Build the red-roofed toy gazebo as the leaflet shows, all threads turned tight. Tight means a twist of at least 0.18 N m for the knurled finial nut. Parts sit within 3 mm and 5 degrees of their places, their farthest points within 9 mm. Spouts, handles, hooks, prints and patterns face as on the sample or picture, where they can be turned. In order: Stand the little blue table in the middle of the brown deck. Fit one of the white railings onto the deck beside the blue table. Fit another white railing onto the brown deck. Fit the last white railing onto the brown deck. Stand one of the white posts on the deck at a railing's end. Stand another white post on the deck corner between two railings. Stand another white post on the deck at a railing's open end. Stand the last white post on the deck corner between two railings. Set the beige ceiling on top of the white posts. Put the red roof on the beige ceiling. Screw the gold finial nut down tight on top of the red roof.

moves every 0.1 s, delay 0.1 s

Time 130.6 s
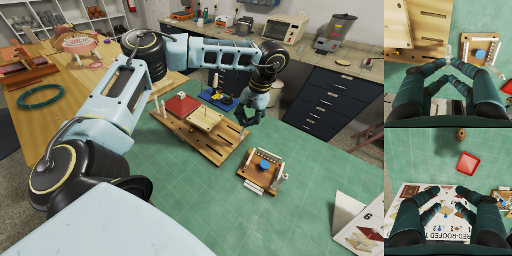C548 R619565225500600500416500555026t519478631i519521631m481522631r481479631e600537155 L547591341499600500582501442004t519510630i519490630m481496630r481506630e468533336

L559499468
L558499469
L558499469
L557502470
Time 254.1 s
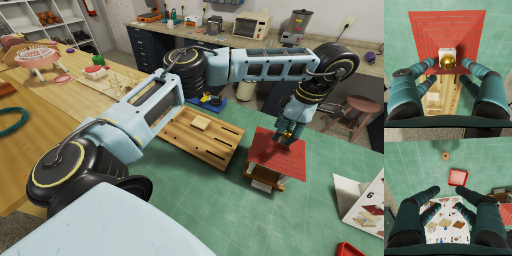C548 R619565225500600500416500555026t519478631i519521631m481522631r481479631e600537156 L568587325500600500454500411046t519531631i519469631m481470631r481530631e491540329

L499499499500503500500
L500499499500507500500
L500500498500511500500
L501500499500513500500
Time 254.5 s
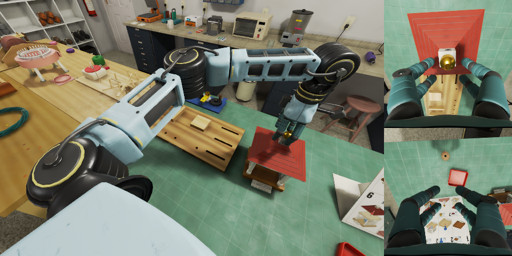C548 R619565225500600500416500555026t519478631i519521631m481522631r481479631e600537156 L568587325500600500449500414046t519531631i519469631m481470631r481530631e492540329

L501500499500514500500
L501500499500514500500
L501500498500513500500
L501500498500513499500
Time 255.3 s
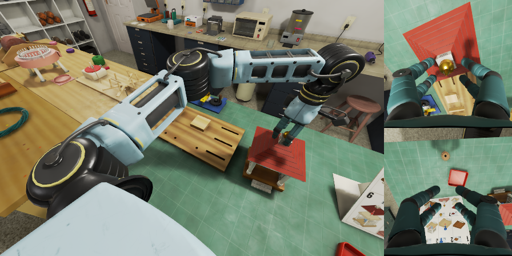C548 R619565225500600500416500555026t519478631i519521631m481522631r481479631e600537156 L570587324500600500424500434046t519531631i519469631m481470631r481530631e494540327

L502500498500514500500
L502500498500514500500
L501500499500514500500
L501500499500513500500
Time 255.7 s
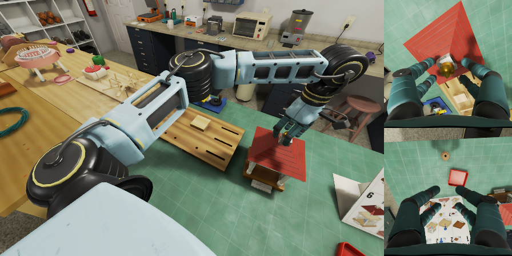C548 R619565225500600500416500555026t519478631i519521631m481522631r481479631e600537156 L572587323500600500415500448046t519531631i519469631m481470631r481530631e495540327

L501500499500513500500
L501501499500513500500
L501509498500511499500
L500517499500509499500
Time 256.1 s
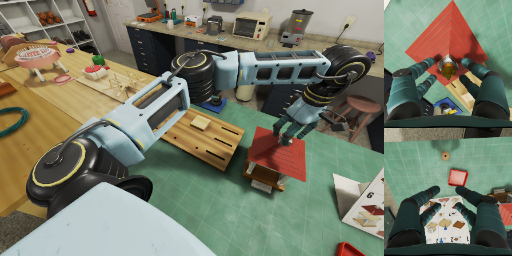C548 R619565225500600500416500555026t519478631i519521631m481522631r481479631e600537156 L572588323500600500407500462046t519531631i519469631m481470631r481530631e496541326

L499522499
L499521500
L499518500
L498514501
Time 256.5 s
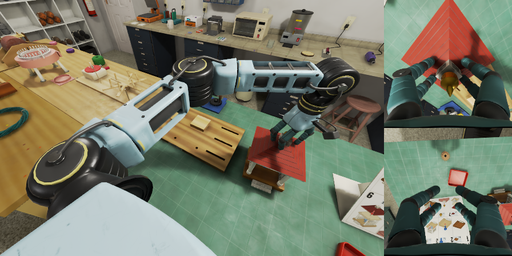C548 R619565225500600500416500555026t519478631i519521631m481522631r481479631e600537156 L573595323500600500405500468046t519531631i519469631m481470631r481531631e496544326

L498509501500498500500
L498508501500497500500
L499508502500495500500t499501501m500500501
L499507502500495500500r500501501
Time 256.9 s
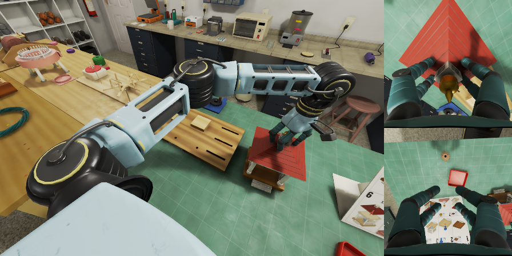C548 R620565225500600500416500555026t519478631i519521631m481522631r481479631e601537156 L573596324500600500406500466046t519531630i519468631m481469631r481531630e497545327

Li500501500
Lt500503500i500498500m500497500r500504501
L498503500t500504500m500497500r500504501
L498500500i500497500m500496500r500504501
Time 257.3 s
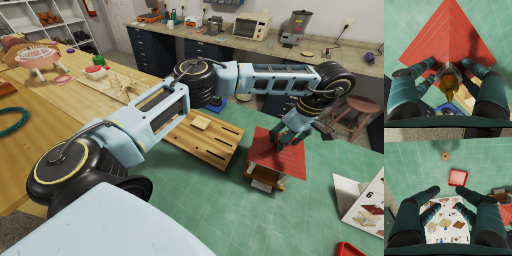C548 R620565225500600500416500555026t519478631i519521631m481522631r481479631e600537156 L573596324500600500407500463049t518533631i519468631m481468631r481532631e497545327

L498499500r500503501
Lt500499500i500498501m500499500
L498498499t500499500m500501500
Li500501500r500499500
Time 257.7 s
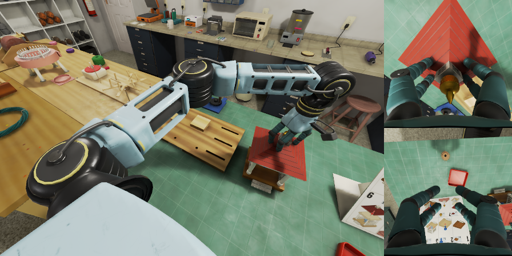C548 R619565225500600500416500555026t519478631i519521631m481522631r481479631e600537156 L573596323500600500407500463053t518535631i519465631m481465631r481536632e496545326

Li500501500
Lr500498499
L498494500
L498484500
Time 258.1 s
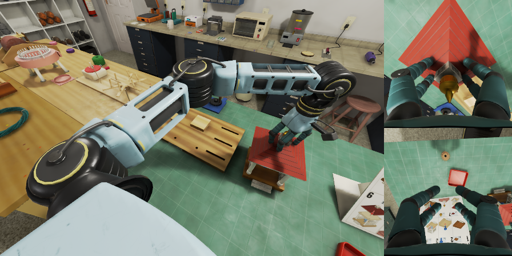C548 R619565225500600500416500555026t519478631i519521631m481522631r481479631e600537156 L573596323500600500407500462053t518534631i519466631m481466631r481535631e496545327

L498472500
L498463500
L498458499
L498456499
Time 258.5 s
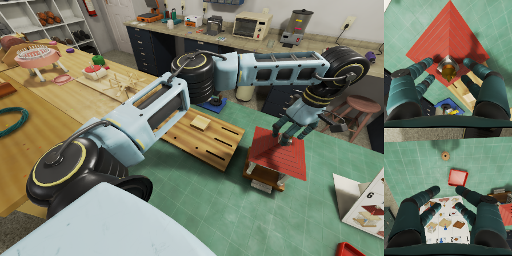C548 R619565225500600500416500555026t519478631i519521631m481522631r481479631e600537156 L573586323500600500407500462052t518534631i519466631m481466631r481534631e496541326

L496454497
L492452492
L489453488e496476494
L487456487
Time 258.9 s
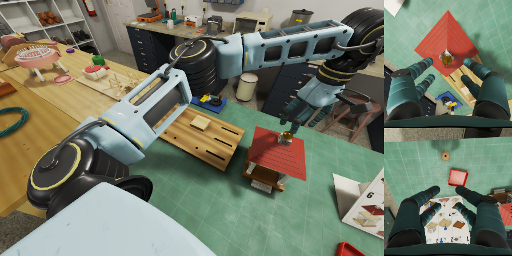C548 R619565225500600500416500555026t519478631i519521631m481522631r481479631e600537156 L571571322500600500407500462052t518534631i519466631m481466631r481534631e496534324

L488463488
L490472491
L494482494
L496491497
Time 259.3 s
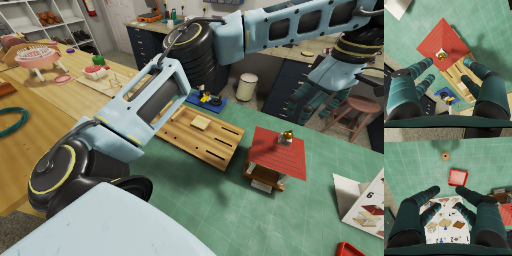C548 R619565225500600500416500555026t519478631i519521631m481522631r481479631e600537156 L568559318500600500407500462052t518534631i519466631m481466631r481534631e495527323

L498496499
hold
hold
hold
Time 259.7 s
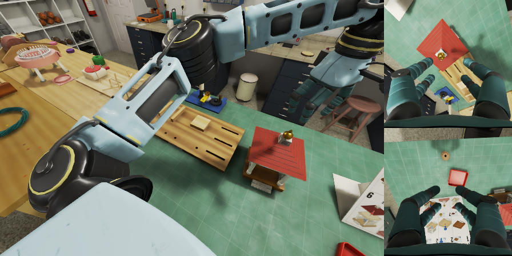C548 R619565225500600500416500555026t519478631i519521631m481522631r481479631e600537156 L568557317500600500407500462052t518534631i519466631m481466631r481534631e495526322

hold
hold
hold
hold
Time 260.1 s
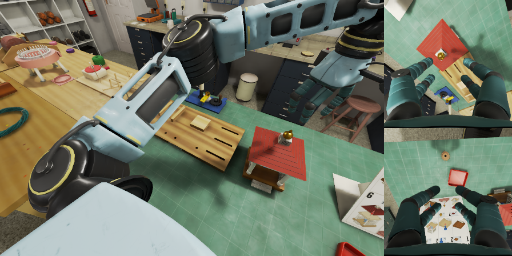C548 R619565225500600500416500555026t519478631i519521631m481522631r481479631e600537156 L568557317500600500407500462052t518534631i519466631m481466631r481534631e495526322

hold
hold
hold
hold
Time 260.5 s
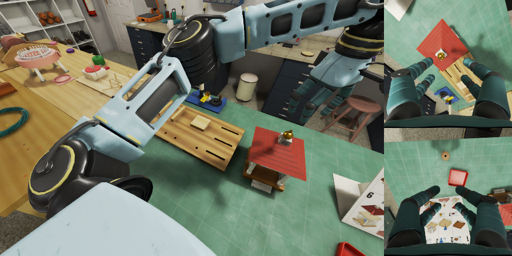C548 R619565225500600500416500555026t519478631i519521631m481522631r481479631e600537156 L568557317500600500407500462052t518534631i519466631m481466631r481534631e495526322

done
